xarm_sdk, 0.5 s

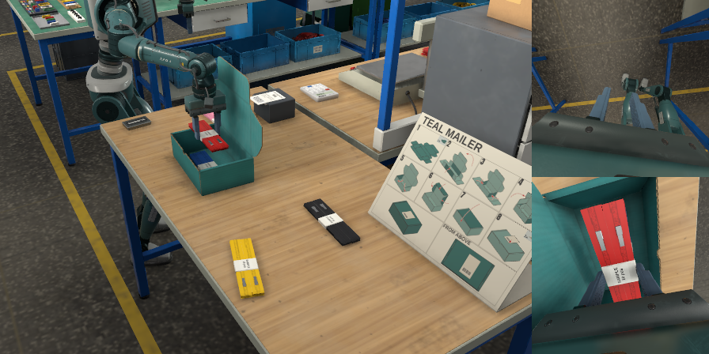R 298 -737 124, -1 0 -100, -96 -30 1, 53. L 293 267 143, 1 -1 -100, 1 -100 1, 35. Base. Camera 246 -2158 849, 13 84 -53, 99 -17 -1
right.set_servo_cartesian([298.1, -737.1, 124.1, 179.7, 0.2, -72.8])
right.set_gripper_position(409)
left.set_servo_cartesian([293.3, 267.5, 142.9, 179.5, -0.4, 0.6])
left.set_gripper_position(267)
base.move(0.0, 0.0, 0.0)

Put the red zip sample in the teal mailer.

right.set_servo_cartesian([296.5, -736.0, 35.7, 179.3, 0.4, -72.8])
right.set_gripper_position(332)
left.set_servo_cartesian([293.5, 267.5, 142.7, 179.5, -0.4, 0.6])
base.move(-0.1, 0.0, 0.0)
